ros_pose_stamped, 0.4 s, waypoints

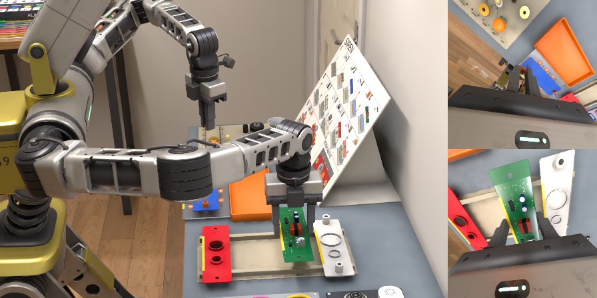R 514 -180 60, 0 0 -100, 100 -6 0, 57. L 367 193 132, 0 1 -100, 49 -87 0, 12. Base. Camera 306 -1413 912, 5 88 -47, 100 -8 -5
right_pose: {position: {x: 0.5144, y: -0.1802, z: 0.0600}, orientation: {x: -0.727, y: -0.687, z: 0.001, w: 0.000}}
right_gripper: {position: 0.0570}
left_pose: {position: {x: 0.3674, y: 0.1930, z: 0.1316}, orientation: {x: -0.968, y: -0.252, z: -0.001, w: 0.003}}
left_gripper: {position: 0.0125}
base: {forward: 0.0000, left: 0.0000, turn_left: 0.000}

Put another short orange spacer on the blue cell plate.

right_pose: {position: {x: 0.5141, y: -0.1803, z: 0.0595}, orientation: {x: -0.727, y: -0.687, z: 0.000, w: 0.000}}
right_gripper: {position: 0.0499}
left_pose: {position: {x: 0.3536, y: 0.1594, z: 0.1413}, orientation: {x: -0.984, y: -0.179, z: 0.000, w: 0.001}}
left_gripper: {position: 0.0082}
base: {forward: -0.0001, left: 0.0000, turn_left: 0.000}
